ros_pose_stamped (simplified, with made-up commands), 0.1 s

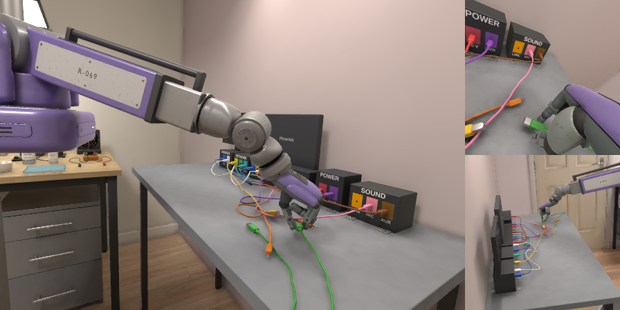R 603 -294 31, 8 16 -98, 87 -49 -1, 0, tips 14 37 122, 17 61 122, 7 32 69, -8 29 65, -17 31 57. Base. Camera 285 -716 248, 35 93 -14, 94 -34 5
pose: {position: {x: 0.6028, y: -0.2938, z: 0.0311}, orientation: {x: -0.860, y: -0.502, z: -0.075, w: 0.051}}
gripper: {position: 0.0000}
thumb: {thumb_x: 0.0137, thumb_y: 0.0369, thumb_z: 0.1218}
index: {index_x: 0.0170, index_y: 0.0606, index_z: 0.1220}
middle: {middle_x: 0.0069, middle_y: 0.0323, middle_z: 0.0695}
ring: {ring_x: -0.0076, ring_y: 0.0288, ring_z: 0.0645}
little: {little_x: -0.0169, little_y: 0.0305, little_z: 0.0568}
base: {forward: 0.0000, left: 0.0000, turn_left: 0.000}

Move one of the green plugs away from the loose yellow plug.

pose: {position: {x: 0.6051, y: -0.2976, z: 0.0314}, orientation: {x: -0.865, y: -0.493, z: -0.075, w: 0.048}}
gripper: {position: 0.0005}
thumb: {thumb_x: 0.0167, thumb_y: 0.0536, thumb_z: 0.1155}
index: {index_x: 0.0181, index_y: 0.0447, index_z: 0.1172}
middle: {middle_x: 0.0068, middle_y: 0.0324, middle_z: 0.0693}
ring: {ring_x: -0.0079, ring_y: 0.0292, ring_z: 0.0633}
little: {little_x: -0.0164, little_y: 0.0305, little_z: 0.0573}
